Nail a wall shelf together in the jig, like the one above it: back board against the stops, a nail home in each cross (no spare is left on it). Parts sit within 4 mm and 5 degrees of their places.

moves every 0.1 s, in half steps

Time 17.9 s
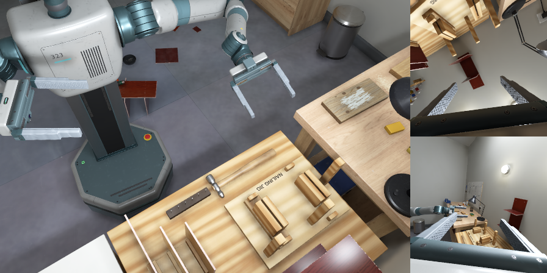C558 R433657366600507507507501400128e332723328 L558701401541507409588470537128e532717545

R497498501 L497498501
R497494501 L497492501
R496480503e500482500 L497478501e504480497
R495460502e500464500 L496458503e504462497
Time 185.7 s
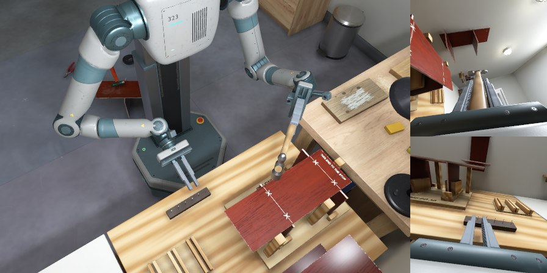C558 R498787369552527419416500445018e378761426 L574713389463476410504403524032e568775514

Le487504494
hold
hold
R504502495499500497500
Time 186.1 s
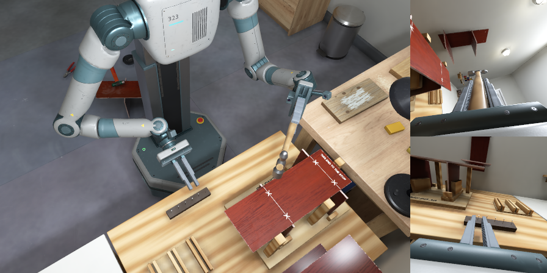C558 R498787369552527419416500445018e378761426 L575712390464476410504403524032e567775514

R508506488498500495500
R516512477495500491500
R521514470495500491500
R521510470
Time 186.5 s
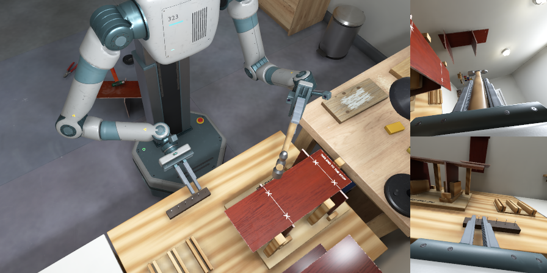C558 R501789365553523419416502445018e380763425 L574713390464476410505403524032e567775514

R518504476
hold
R504500495
hold
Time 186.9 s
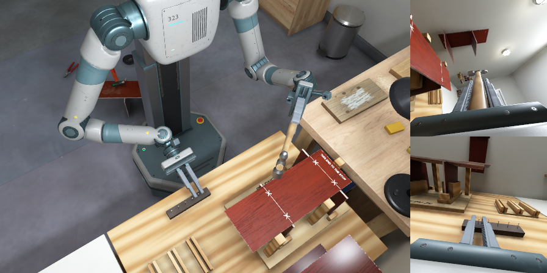C558 R503790363554523419416503445018e383763424 L575713390464476410505403524032e567775514

R499498502498500499497
hold
R499498502500500500497
hold
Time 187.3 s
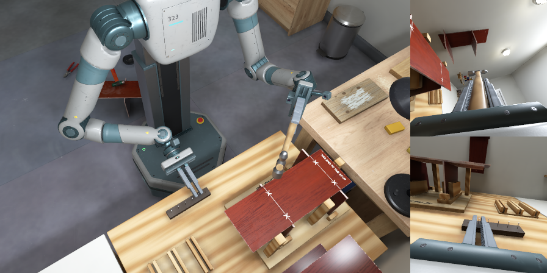C558 R503790363554522419416503445012e383763424 L575713390464476410505403524032e567775514

R499498502500500500497
hold
R499498502500500500497
hold
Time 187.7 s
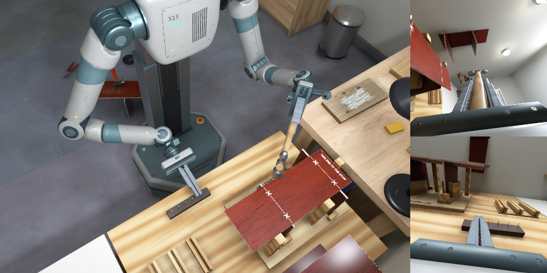C558 R503790363554522419416503445003e383763424 L575713390464476410505403524032e567775514

hold
hold
R499486502 L506488492496500503500
R499472502 L515482478497500505500
R499452502 L535472455502502510500e534484443
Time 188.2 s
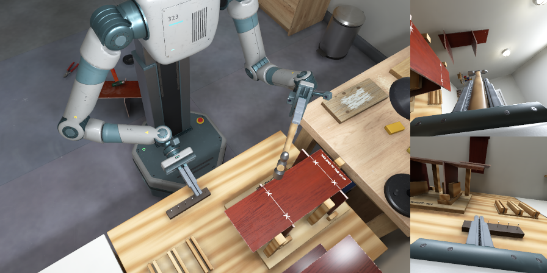C558 R503788363554523419416503445003e382763424 L575712388464476410505403524032e569775513

R499434502 L552462434505504513500e550472420
R509408500 L563454419508504515500e563462406
R523388498 L565452416508504515500e559456404
R546380498499500502500 L553460432505502513500e544464423
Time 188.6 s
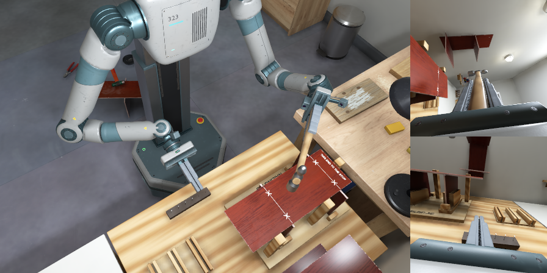C558 R504775362554523419416503445003e383762419 L585706376463480409512402517032e579769499

R565380498501500503500 L538468454501502512500e527474444
R579382498 L520480476e508488469
R586384497501500503500 Le499496484
R590388492501500503500
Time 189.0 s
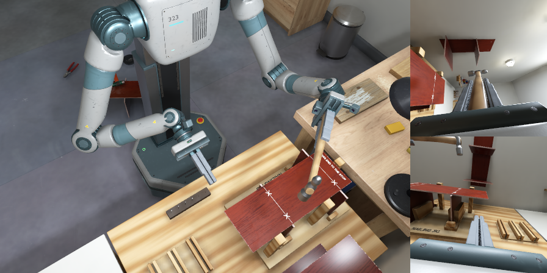C558 R516755361553524419416502446003e400766411 L590703369463480409517402514032e584765493

R594394485502498505500
R599408470
R605426453
R607454434
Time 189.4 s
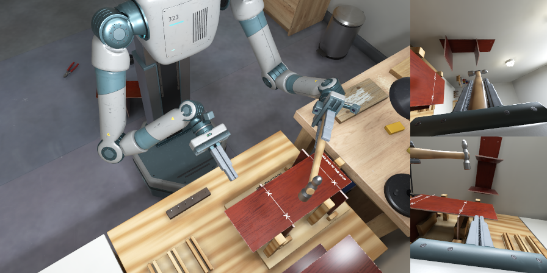C558 R533740357553526419416500445003e425766400 L590703369463480409517402514032e584765493

R607476421500500500500
R604494413
R601504409
R594512410
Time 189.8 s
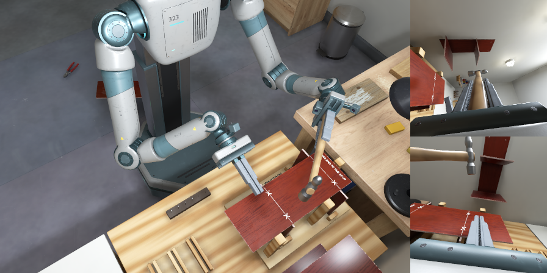C558 R551737342553526419416500445003e442761392 L590703369463480409517402514032e584765493

R585514416
R561516434
R538516454
R517512475
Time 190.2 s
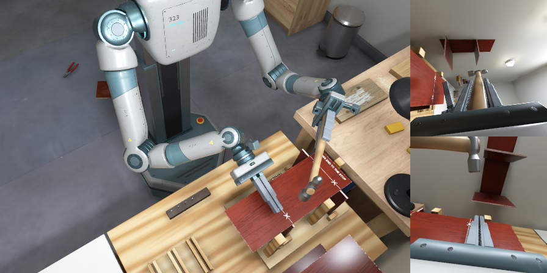C558 R563740330553526419416500445003e450756388 L590703369463480409517402514032e584765493

Re507500503
hold
R497500501
hold
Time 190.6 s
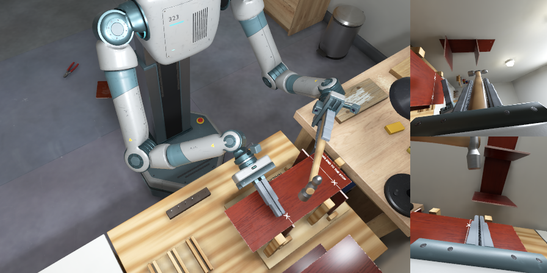C558 R564741329553526419416500445003e450756388 L590703369463480409517402514032e584765493

hold
hold
R504500502
R512500503
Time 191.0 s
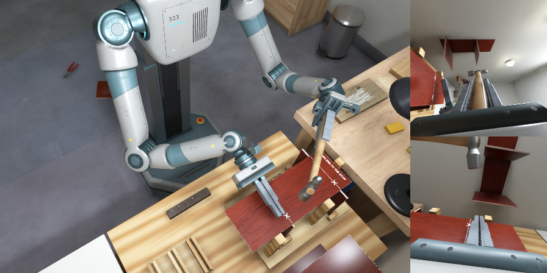C558 R564741328553526419416500445003e450757388 L590703369463480409517402514032e584765493

R526502506
R534504508
R534504508
R526504506
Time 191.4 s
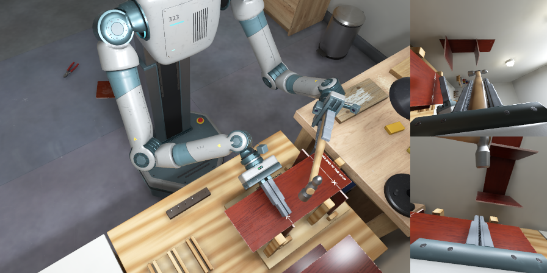C558 R570742329553526419416500445003e455756389 L590703369463480409517402514032e584765493

R513504504
R504506502
R499510502
R496514503
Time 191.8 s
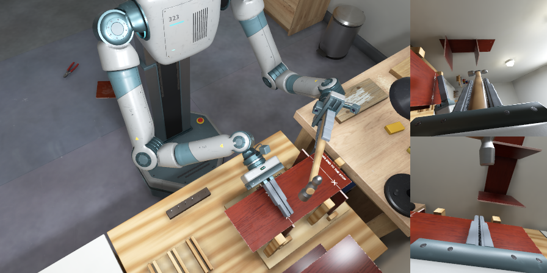C558 R571743329553526419416500445003e457756390 L590703369463480409517402514032e584765493

R496516503
R496522503502500501500
R497526501
R498526499
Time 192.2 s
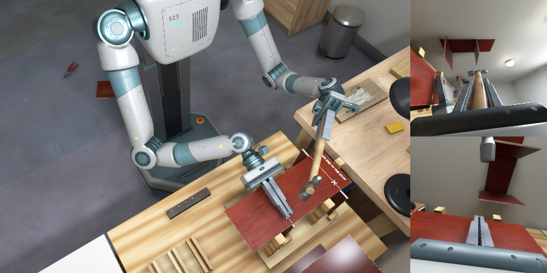C558 R571746330553526419416500445002e456757391 L590703369463480409517402514032e584765493

R498518499
R498502499502500501497
hold
hold
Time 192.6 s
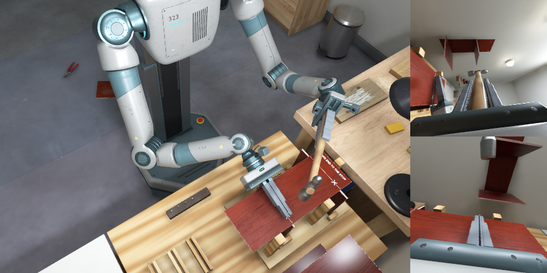C558 R571746330553526419416500445001e456757391 L590703369463480409517402514032e584765493

R497502501502500501506
hold
hold
R497502501502500501492
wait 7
R497502501505500504500
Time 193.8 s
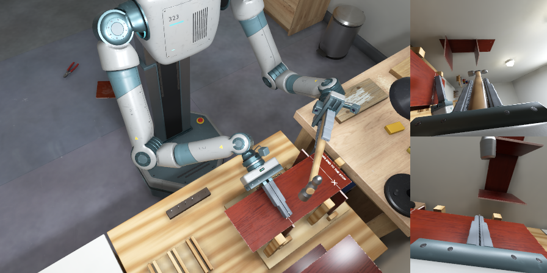C558 R571746330553526419416500445001e456757391 L590703369463480409517402514032e584765493

R498502499508500506500
hold
hold
R497502501
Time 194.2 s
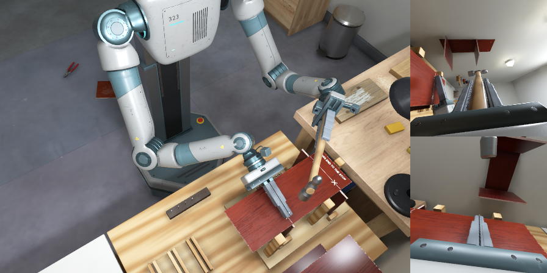C558 R571746329552530420416500445001e457756390 L590703369463480409517402514032e584765493

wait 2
L495492502497500501500
L491516500505498498500
L484646492541500480500e518500537
L483752490569500467500e528498553
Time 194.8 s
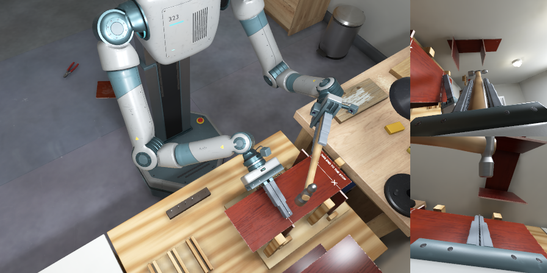C558 R571746329552530420416500445001e457756390 L589714368463495407510401501032e585765495

L490610497528502487500e508502524
L504372511460500519500e475506464
L505298513447500528500e476500444
L506334510454500518500e483496452
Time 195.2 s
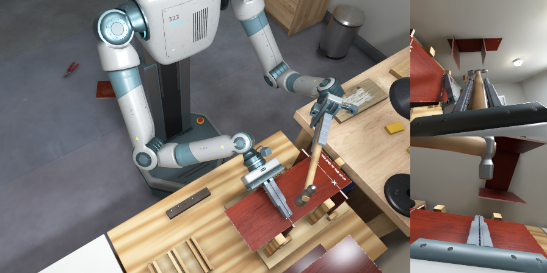C558 R571746329552530420416500445001e457756390 L589705369463485408514402510032e585765494

L503444508e485504481
Le491502491
hold
hold
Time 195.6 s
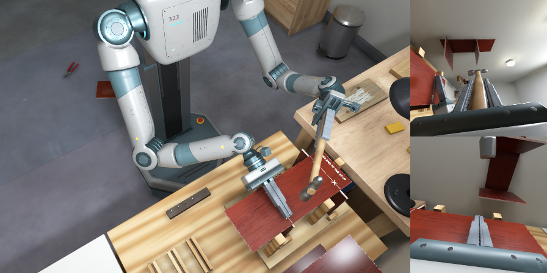C558 R571746329552530420416500445001e457756390 L590702369464482409516402514032e585765493

R497502501496500498500
R497502501493500497500
hold
hold
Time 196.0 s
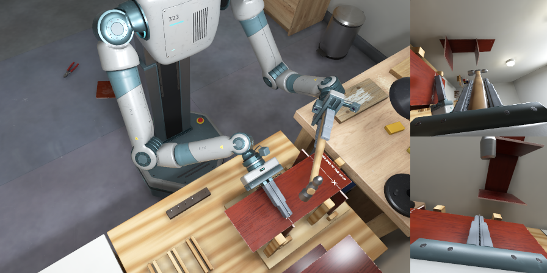C558 R571746330553526419416500445001e456757391 L590702369464481409516402514032e584765493

R497502501
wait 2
L492496503
L489520504502500501500
L483652494539500483500e510504540
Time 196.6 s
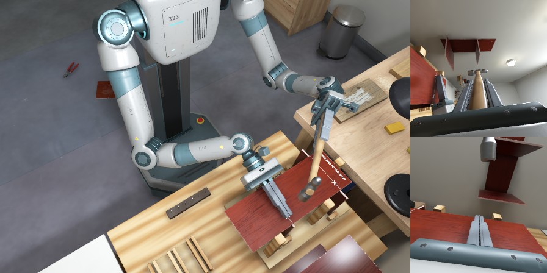C558 R571746330553526419416500445001e456757391 L589704369464483408515402512032e584765493

L483754490568500470500e524500556
L491612496528502487500e509502527
L504372511458502518500e477506465
L505296513446500525500e477500442
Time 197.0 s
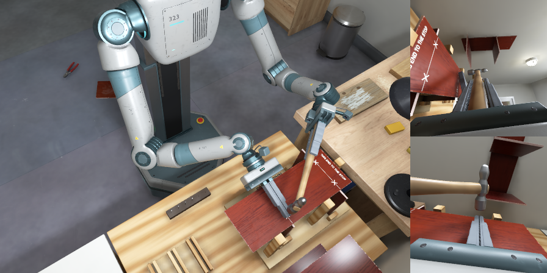C558 R571746330553526419416499445001e456757391 L588715369462493408511401502032e585766499

L506334512e483498452
L501444507482498509500e482504482
Le491502491
hold
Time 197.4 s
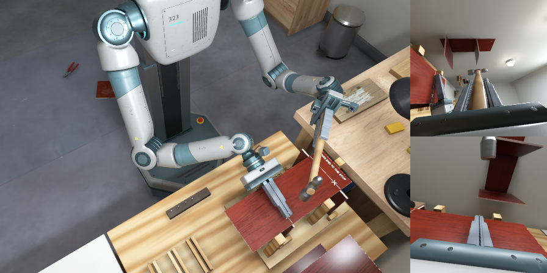C558 R571746330553526419416500445001e456757391 L589702370464481409516402514032e584765493

hold
R497502501505500503500
R497502501511500505500
R497502501510500507500
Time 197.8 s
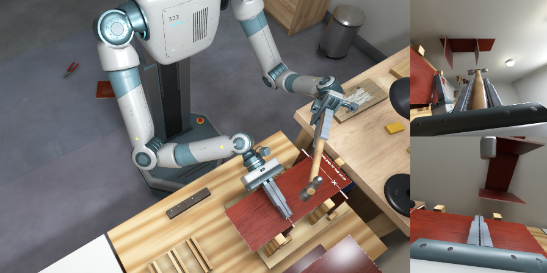C558 R571746329552530420416500445001e456757390 L589702370464481409517402514032e584765493

hold
R497502501 L496494503
R497502501502500501500
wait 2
L496494503494500499500
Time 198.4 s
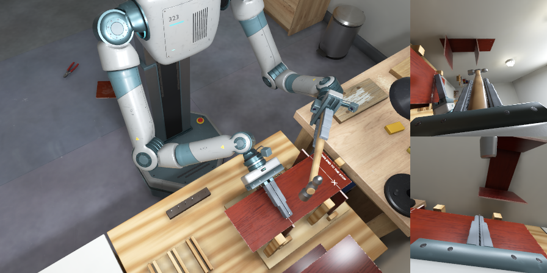C558 R571746329552532421416500445001e457756389 L589702370464481409517402514032e584765493

L493520501500500496500
L486650491538500481500e513500537
L484754488570500469500e526496552
L491612496528502487500e510500525
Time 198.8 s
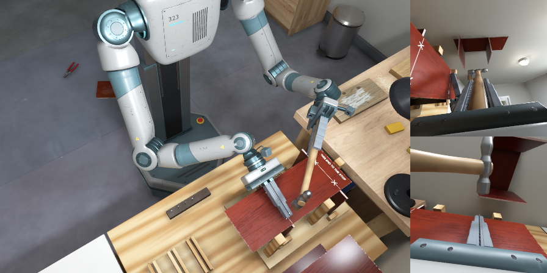C558 R571746329552532421416500445001e457756389 L587722368463502407507400495032e586765499

L504372511459502516500e477504465
L505296513445502527500e477500442
L506332512454500518500e483498452
Le483506481
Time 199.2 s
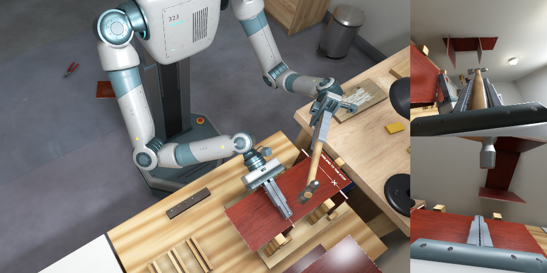C558 R571746329552531421416500445001e457756389 L588704369462482409515402513032e584765494

L500482504492498503500
hold
hold
hold
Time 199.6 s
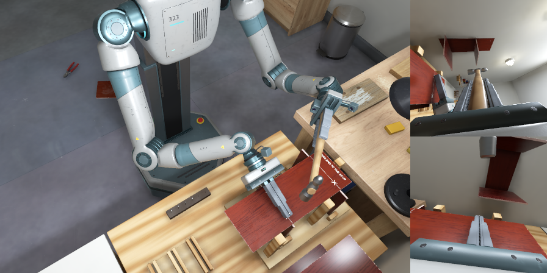C558 R571746329552531421416500445001e457756389 L588702370463481409515402515032e584765493

L496494500
L492522498503500499500
L483652490542500482500e515500538
L482754487571500472500e528496553
L490612497530502488500e510500525
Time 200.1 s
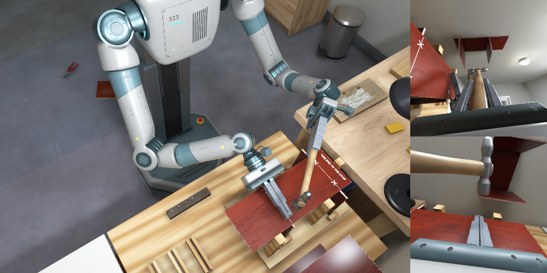C558 R571746329552531421416500445001e457756389 L586722368463503407507400494032e586765498

L504372511459502516500e476504466
L505296513444500524500e477500442
L507334512e482498454
L500446509480498508500e482506482
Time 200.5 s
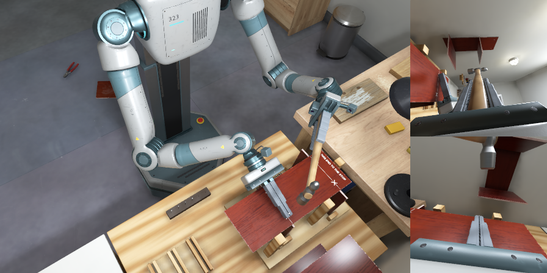C558 R571746329552531421416500445001e457756389 L587704369463483409515402513032e584765494

L500482504e491502491
Le493502492
hold
L496494503
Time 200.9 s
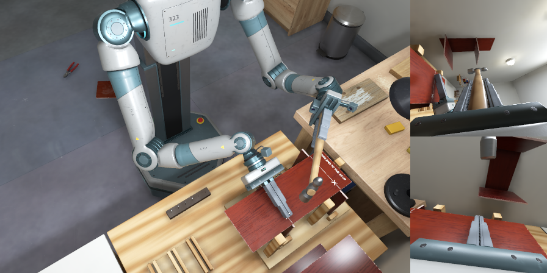C558 R571746329552531421416500445001e457756389 L588702370463481409515402514032e584765494

L494492504
L489576499518500491500e503502521
L481728489561502474500e522498551
L486706491555502478500e520498547
